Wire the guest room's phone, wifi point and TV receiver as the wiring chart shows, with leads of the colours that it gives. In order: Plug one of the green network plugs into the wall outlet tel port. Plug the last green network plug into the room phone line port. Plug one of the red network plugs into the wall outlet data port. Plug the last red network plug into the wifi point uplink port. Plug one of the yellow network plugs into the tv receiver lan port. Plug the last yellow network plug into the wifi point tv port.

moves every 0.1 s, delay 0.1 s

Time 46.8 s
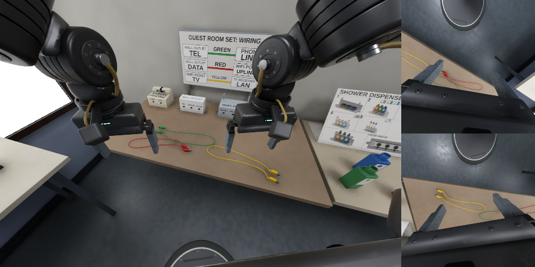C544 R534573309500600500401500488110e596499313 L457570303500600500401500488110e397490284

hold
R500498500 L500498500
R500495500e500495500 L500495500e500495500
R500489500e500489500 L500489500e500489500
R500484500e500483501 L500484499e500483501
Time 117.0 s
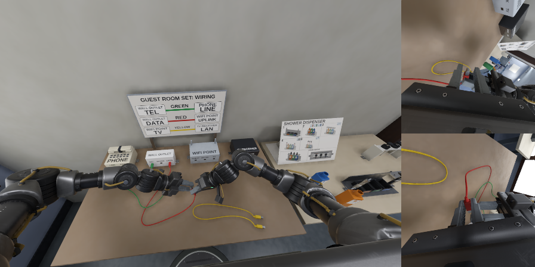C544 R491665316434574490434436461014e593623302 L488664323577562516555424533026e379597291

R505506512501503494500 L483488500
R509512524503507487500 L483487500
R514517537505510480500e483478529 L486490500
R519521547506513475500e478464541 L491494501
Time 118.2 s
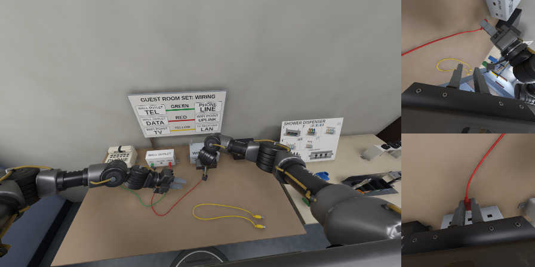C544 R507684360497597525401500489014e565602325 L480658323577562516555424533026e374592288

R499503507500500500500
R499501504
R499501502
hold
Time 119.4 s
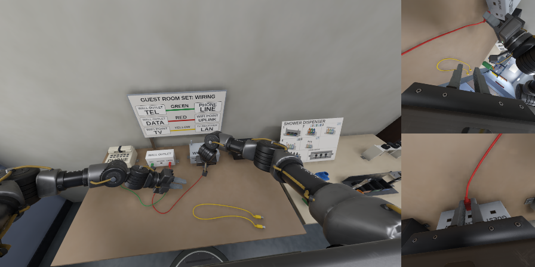C544 R507685367497597525401500489014e564601325 L480658323577562516555424533026e373592288

R501500510
R499500507
R499500507
R499499507
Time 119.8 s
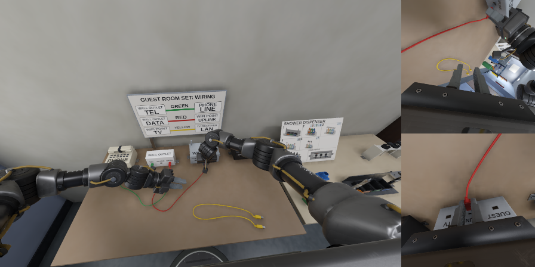C544 R507685370497597525401500489014e562600326 L480658323577562516555424533026e373592288

R500500508
R500499509
R499499511
R499499511
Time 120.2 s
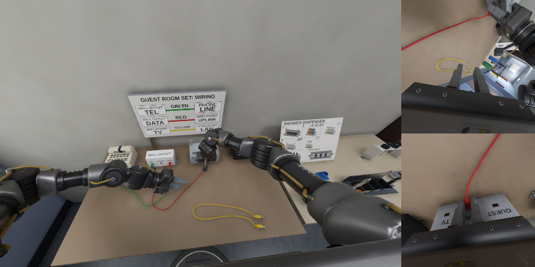C544 R507685373497597524401500489014e560599327 L480658323577562516555424533026e373592289

R499500511
R499500510
hold
hold
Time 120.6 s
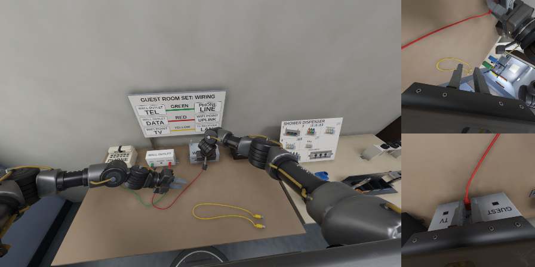C544 R507685374497597524401500489014e558599327 L480658323577562516555423533026e373592289

R500500503
R501499498
R501499497
hold
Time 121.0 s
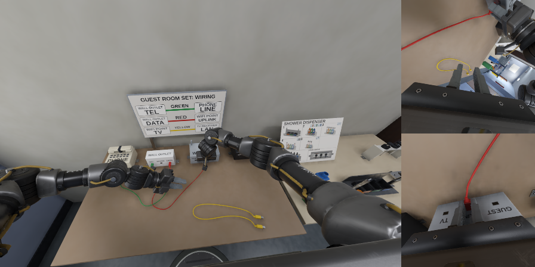C544 R507685372497597525401500489014e561599325 L480658322577562516555424534026e373592287

hold
R500499497500500500514
hold
hold
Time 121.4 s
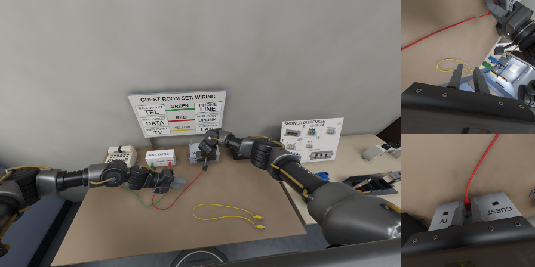C544 R507685372497597525401500489022e561600326 L480658323577562516555424534026e373592288

R501499499
R501498499 L501500499501501500497
R501491497 L503501500504505499497
R502484492500497499500 L506502500509510499500
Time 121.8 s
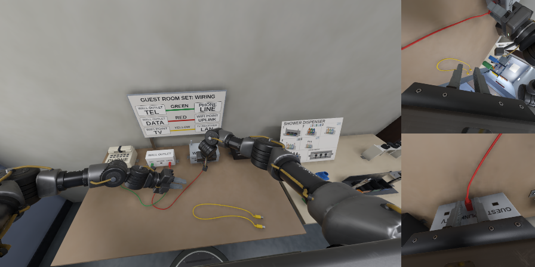C544 R507684372497597525401500489028e562599326 L481658323577561515556423530026e374592288

R508482484500485496500e517489506 L510503500516517498500
R515485476499471492500 L514504499523523497500
R523491472498459489500 L517505499528527496500
R525497471497452488500 L519506499532529495500
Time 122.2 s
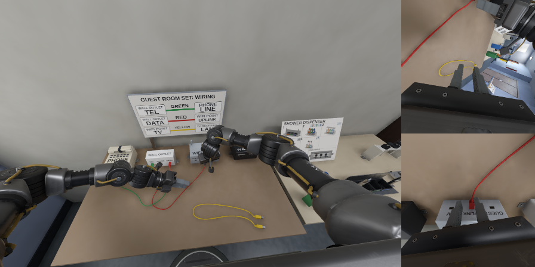C544 R513677363498597524411509455028e571595328 L486660323583555508556418489023e378594291

R526500471497448488500 L520506499534529493500e518504513
R526501470498448488500 L519506499535527492500
R527501469498448489500 L518506500536526491500
R527501469497448489500 L518505500536525489500
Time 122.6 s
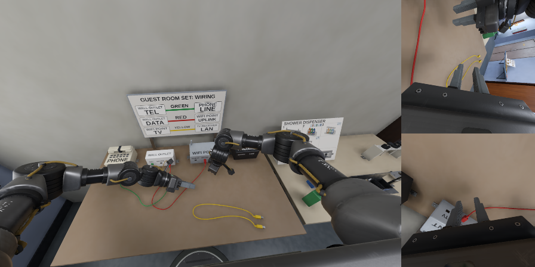C544 R524677351498598520467518407028e582592328 L494662322590544498532434432023e385596296

R526500470497448490500e524487499 L518505499537523488500
R526500470497448491500 L518505499537521487500
R526500470497448491500 L517505499535518488500
R525501471497449492500 L514504500529515489500
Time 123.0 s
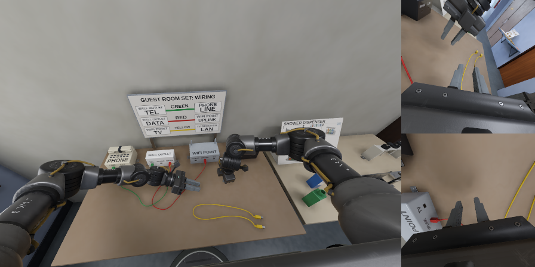C544 R535678339498599515541514410028e592588327 L501665322594532490498476403023e394600300

R525501471498448493500 L510503500522510491500
R526500470498447493500 L507502500515506494500
R526500470497448493500e521491495 L504501499508503497500
R526500470497448494500e521491494
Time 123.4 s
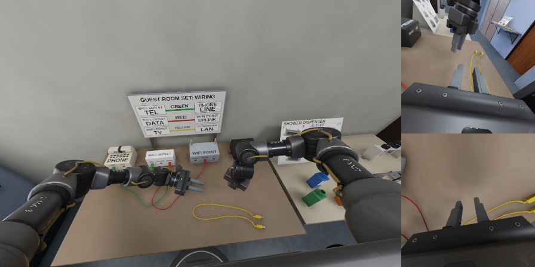C544 R545678327499599511592505462028e602585325 L504666322596526486486500401023e399602301

R526500471497448495500
R525500471497448496500
R525500471497448496500
R526500470497447496500
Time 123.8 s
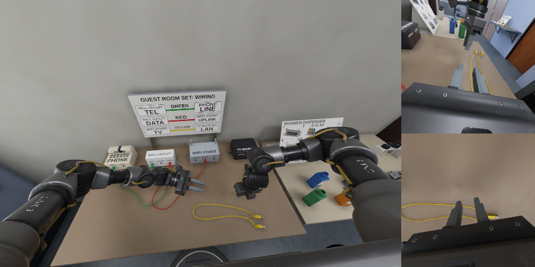C544 R556678315499600506594499535028e611582321 L504665322596526486485500401023e399602301

R526500470497447497500
R525500470497448498500e523496485
R523501472497451498500e522497486
R521501476498456499500e520498485
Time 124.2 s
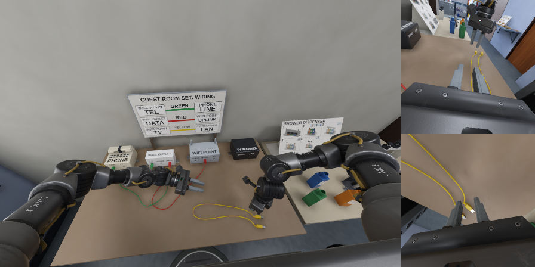C544 R566678303500600502546498589028e621581315 L504665322596526486486500401023e399602301

R516506482498468499500
R510510488499479500500
R505511494499489500500
R502509498
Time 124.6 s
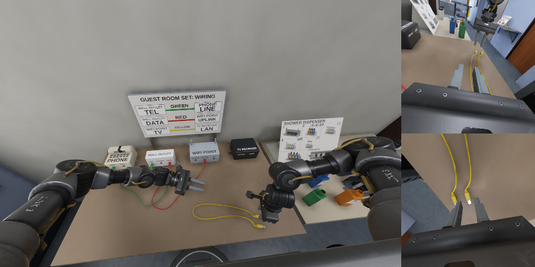C544 R571681297500600500513500599028e626583310 L504665322596526486486500401023e399602301

R500506500
hold
R500501500
hold
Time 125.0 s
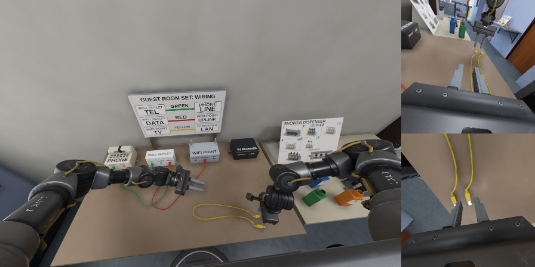C544 R572682298500600500513500599028e626584310 L504665322596526486486500401023e399602301

hold
hold
R499507500
R499514500
R499517500
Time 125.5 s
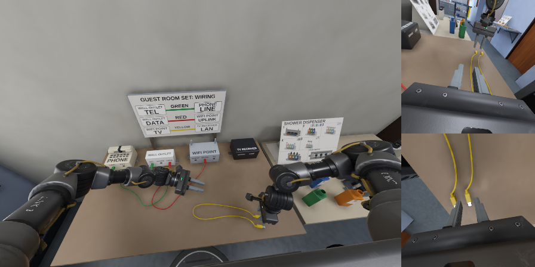C544 R571685298500600500513500599028e625586309 L504665322596526486486500401023e399602301

R500515500
R500512500
R499509500
R500507500
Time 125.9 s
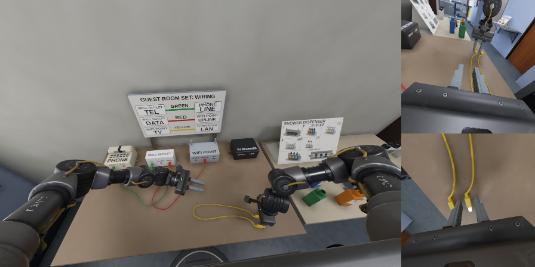C544 R571691298500600500513500599028e625589308 L504665322596526486486500401023e399602301

R500507500
hold
hold
hold
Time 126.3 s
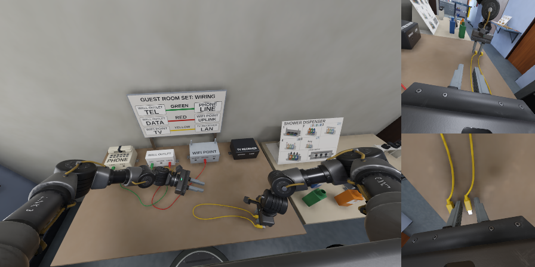C544 R571693298500600500513500599028e625590307 L504665322596526486486500401023e399602301

R500500500500500500472
hold
hold
hold
hold
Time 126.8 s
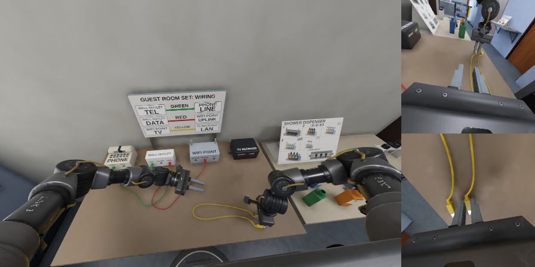C544 R571693298500600500513500599012e625590307 L504665322596526486486500401023e399602301

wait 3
R499490500
R498479500500502500500
R492469503500512501500
R485467506500525502500e491482515
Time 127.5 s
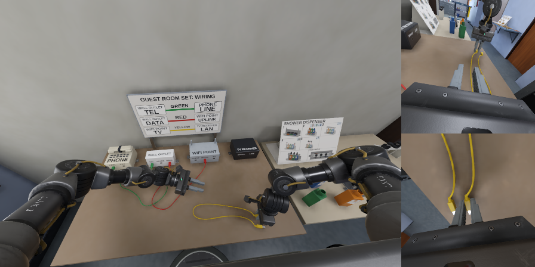C544 R571687298500600500515500599012e625587309 L504665322596526486486500401023e399602301

R477475510500538503500e486487518
R472487512499547504500
R469493513498551504500
R468494513497552505500
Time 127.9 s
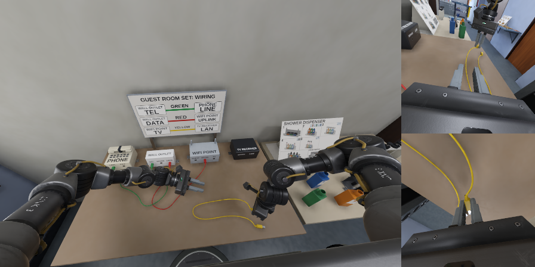C544 R561678302495600501566503575012e619584316 L504665322596526486486500401023e399602301

R468494513497552505500
R468494513496553505500e481501512
R469494513495552505500e481500512
R469494513494552505500e482501511
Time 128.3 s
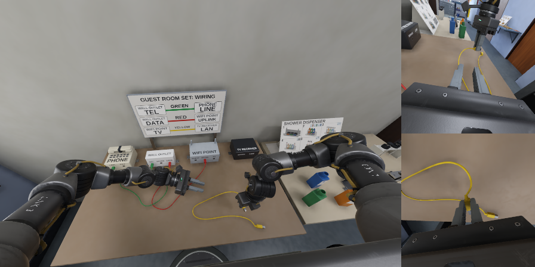C544 R548676307489599502599511510012e610585321 L504666322596526486486500401023e399602301

R469494513493552505500e482503509
R469493514493552506500e482503507
R469494513492551506500e483503507
R469494512492551506500
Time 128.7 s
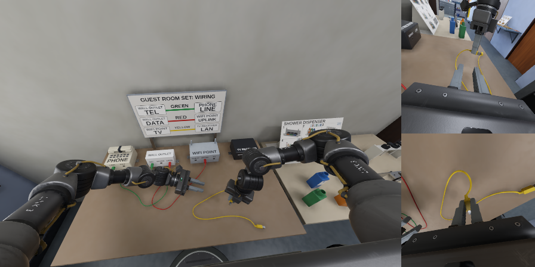C544 R535673312483598502578515440012e603586324 L504666322596526486486500401023e399602301

R469494513491550506500
R471494512490548505500
R475495510491542505500
R480496508493533504500
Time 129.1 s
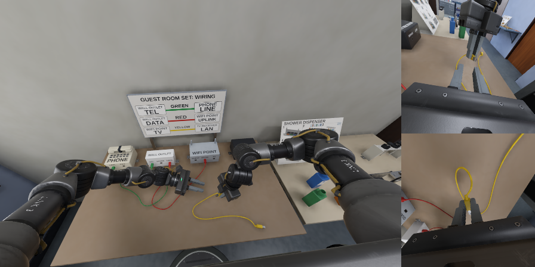C544 R522671317477597503520508402012e596588326 L504665322596526486486500401023e399602301

R486497506495523503500
R491498503496514502500
R495499502498509502500
R497499501499506501500
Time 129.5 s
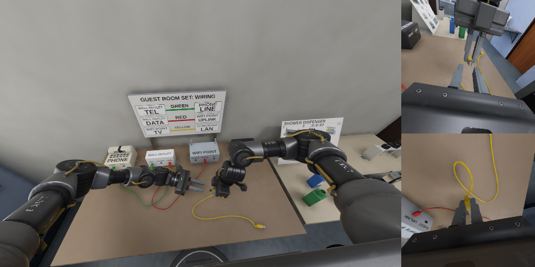C544 R517670320475597503490501401012e594589326 L504665322596526486486500401023e399602301

hold
hold
R500500500500500500500
hold
hold
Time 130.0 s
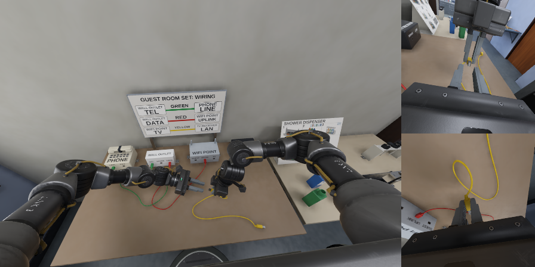C544 R516670320474597504486500401012e593590326 L504665322596526486486500401023e399602301

L507502498
L514503496
L516504496
L514503496
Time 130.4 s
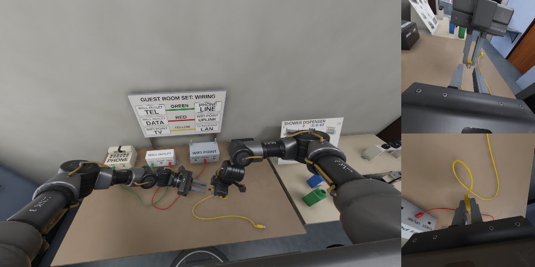C544 R516670320474597504486500401012e593590326 L509666322596526486485500401023e402604301

L512503496
L509502497
L505501499
hold
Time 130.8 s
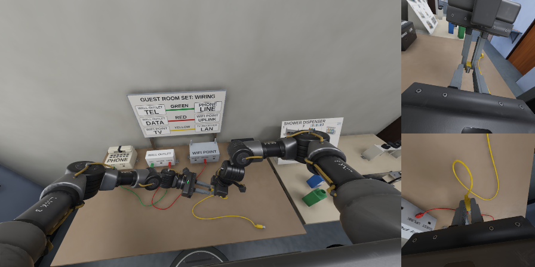C544 R516670320474597504486500401012e593590326 L513667320596526486486500401023e405605302

hold
L500500500500500500477
hold
hold
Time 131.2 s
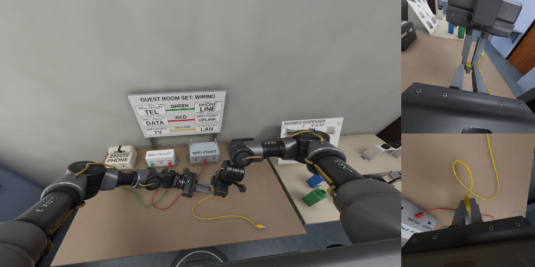C544 R516670320474597504486500401012e593590326 L513667321596526486486500401008e405605301

hold
R500500500500500500519
hold
hold
hold
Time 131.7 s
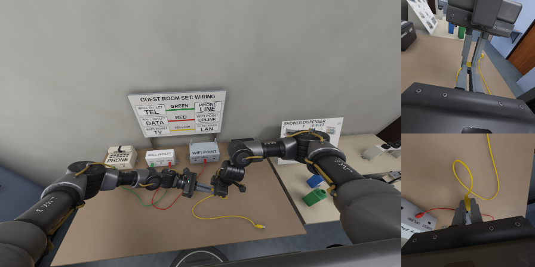C544 R516670320474597504486500401020e593590326 L513667321596526486486500401007e405605301

hold
hold
L500500499497499500500
R500500499500500503500 L500500500484495502500
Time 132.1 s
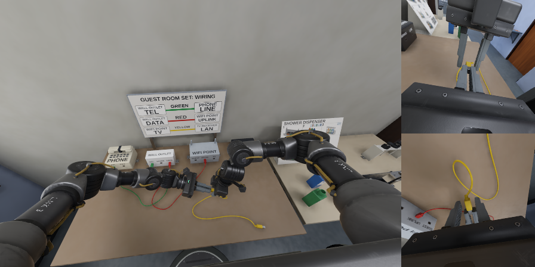C544 R516670320474597504486500401031e593590326 L513667320596526486486499401007e405605301

R500500499500500506500 L500500500468491505500
R500500500501500508500e521503490 L500500500455488507500
R500500500502500509500 L501500499447486508500
R500500500502500510500 L500500500445485509500
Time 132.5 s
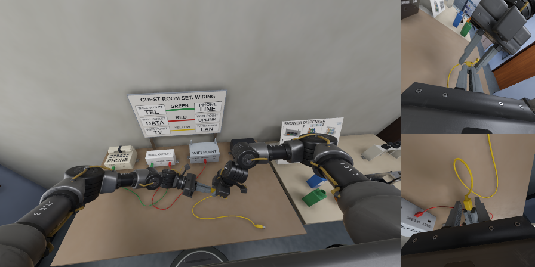C544 R516670320465593505486500401031e601591323 L513668320596525486503443418007e404609298

R500500500501500510500 L499500500446485509500
R500500500501500509500 L499500500449486508500
R500500500501500508500 L500500500456488506500e500507494
R500500500501500506500 L500500500469492505500
